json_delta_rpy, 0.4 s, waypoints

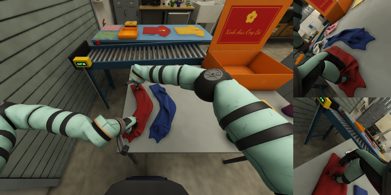R 677 64 18, 0 0 -100, 98 17 0, 34, tips 13 16 104, 18 63 105, 4 63 105. L 394 68 16, 0 0 -100, -85 53 0, 20, tips 13 -25 104, 17 -54 105, 3 -61 105. Base. Head 0 36. Camera 214 1 472, 64 0 -77, 0 -100 0

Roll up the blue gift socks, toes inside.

{"right": {"position": {"x": -0.1, "y": -0.9, "z": 30.4}, "thumb": {"thumb_x": 0.0, "thumb_y": 0.4, "thumb_z": 0.6}, "index": {"index_x": 0.0, "index_y": 0.1, "index_z": 0.0}, "middle": {"middle_x": -0.2, "middle_y": 0.8, "middle_z": -0.3}}, "left": {"position": {"x": 5.3, "y": 2.0, "z": 23.6}, "rotation": {"roll": 3.0, "pitch": 4.6, "yaw": 0.1}, "grip": 0.44, "thumb": {"thumb_x": 0.0, "thumb_y": 11.9, "thumb_z": 0.2}, "index": {"index_x": 0.0, "index_y": -11.4, "index_z": 0.2}, "middle": {"middle_x": 0.0, "middle_y": -4.5, "middle_z": 0.0}}, "base": {"forward": 0.0, "left": 0.1, "turn_left": 0.0}}
